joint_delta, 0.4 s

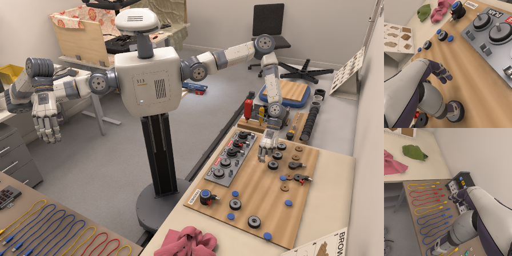R joints 26 86 18 130 91 -98 39, 379 -365 417, 0 0 -100, 100 0 0, 96, tips 15 -12 123, 21 106 124, 4 106 125, -13 107 122, -28 104 102. L joints -2 103 -41 106 -30 22 94, 392 460 79, 6 4 -100, -70 71 -1, 48, tips 15 -15 124, 24 -78 125, 7 -79 125, -10 -40 66, -21 -39 59. Torso joints 729. Base. Camera 1268 -71 959, -80 17 -58, 25 97 -5

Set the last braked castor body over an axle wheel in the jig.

R501495500500497496499500 L603252680216182838571501t500500500m500500500r500500500l500500500 B500500500
